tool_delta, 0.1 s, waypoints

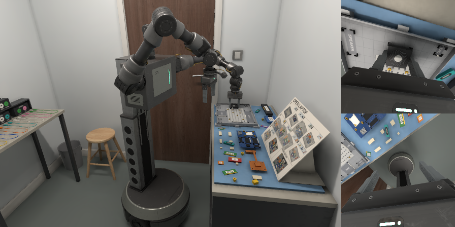R 195 402 1122, 0 100 0, -50 0 -87, 110. L 487 672 1629, 0 100 0, 99 0 -17, 55. Base. Camera 1509, -2 40 92, 100 4 0

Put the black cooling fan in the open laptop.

R500500500 L500500498499501501495 B500500500
